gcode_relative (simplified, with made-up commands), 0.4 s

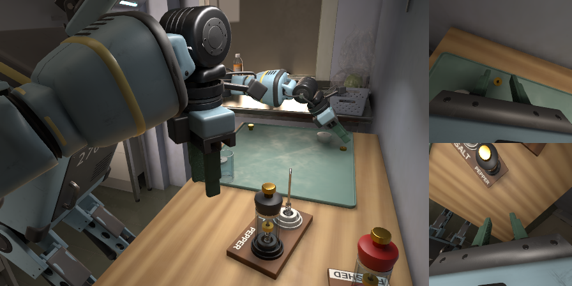R 472 -254 1040, 0 0 -100, 65 -76 0, 39. L 800 344 876, 67 -4 -74, -6 -100 0, 42. Base. Camera 579 -619 1272, -22 89 -41, 98 21 -5

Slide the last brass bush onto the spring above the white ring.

T2 G91 G1 X0.0 Y0.2 Z-14.1
